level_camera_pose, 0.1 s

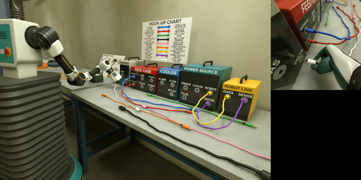R -119 329 1366, 29 79 54, 70 21 -68, 5, tips 16 33 124, 15 60 126, 7 46 62, -11 44 55, -22 42 51. Base. Camera 377, 1 28 96, 100 -3 0
R470582591529579554570521432005t500500500i500500500m500500500r500500500l500500500 B500500500

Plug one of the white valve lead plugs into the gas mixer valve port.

R472582594529580552569521430000t501517495i503482493
